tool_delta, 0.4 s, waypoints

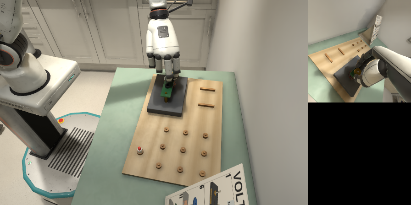R 31 559 614, 2 100 0, 11 -1 -99, 24, tips 21 44 176, 34 89 178, 9 90 178, -14 57 90, -30 56 81. Camera 670, -4 77 64, 100 5 0

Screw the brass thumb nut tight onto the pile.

R501501501500499586485t500502500i500499500m500499500r500500499l500500499
